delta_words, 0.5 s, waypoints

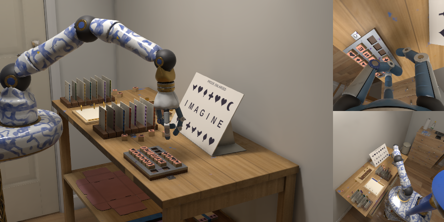R 4 592 1581, 4 100 -7, 85 -7 -53, 37, tips 0 23 113, 24 14 146, -24 14 147. Base. Camera 679, 0 31 95, 100 0 0

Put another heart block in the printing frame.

R left 4 up 22 away 44 open 2t500504491i500500500m500500500 B500500500
